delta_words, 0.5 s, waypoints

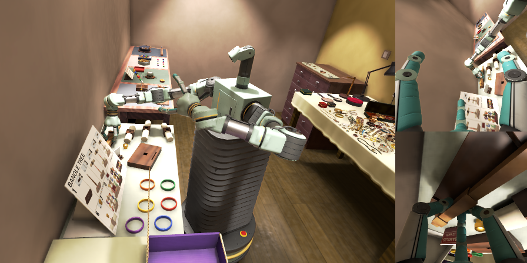R -420 861 1307, 3 96 -28, 99 0 12, 13, tips 0 -25 146, 2 7 145, -9 6 142. L -40 392 954, -47 7 88, 82 40 41, 142, tips 0 82 147, 71 -41 147, -71 -41 147. Base. Camera 890, 6 49 87, 99 -11 0

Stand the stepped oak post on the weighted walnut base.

R right 10 up 79 near 13 tipnear 1 ccw 9 tipleft 8 open 13t500534480i471475467m526484476 L right 0 tipaway 0 B500500500
